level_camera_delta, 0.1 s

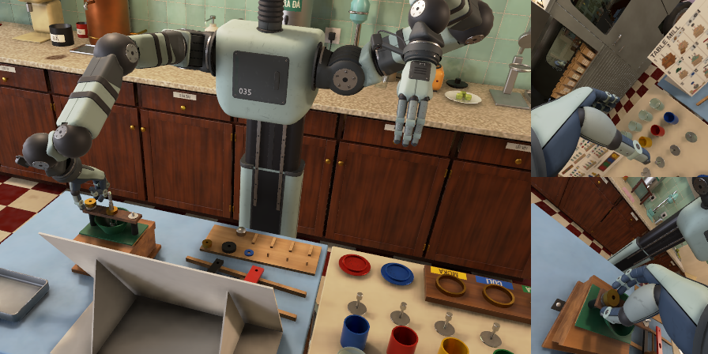R -371 613 897, -1 100 2, 53 -1 85, 32, tips 13 17 105, 20 62 105, 5 62 105, -8 34 55. L 262 331 762, 0 100 0, 25 0 97, 81, tips 13 10 103, 18 -89 104, 3 -89 105, -11 -90 102. Base. Camera 776, 3 51 86, 100 -6 0

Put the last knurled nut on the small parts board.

R499500500500500500496t500504500i500497500m500497500r500500500 L499500500500500500500 B500500500
